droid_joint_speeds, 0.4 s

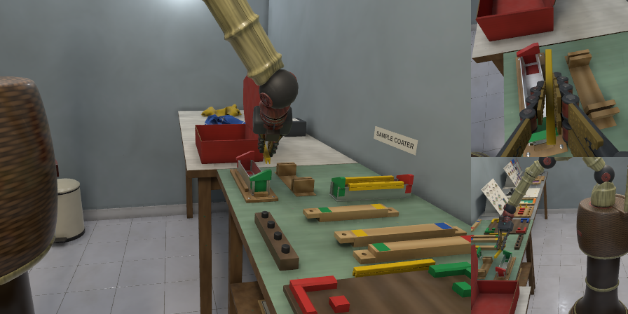R joints 21 38 60 48 72 51 46, 733 -46 131, 41 64 -65, 84 -54 0, 11. Torso joints 412. Base. Camera 135 -795 374, 53 80 -27, 84 -55 1

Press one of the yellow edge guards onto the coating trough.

[-0.11, 0.34, -0.22, -0.22, -0.24, 0.19, 0.02, 1.00, 0.000, 0.000, 0.000, 0.000]
